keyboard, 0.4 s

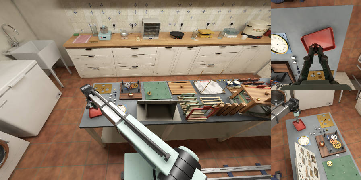R -364 781 511, 0 100 0, -100 0 -5, 13. Base. Head -2 48. Camera 900, 0 74 67, 100 0 0

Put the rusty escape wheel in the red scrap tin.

> f35 x13
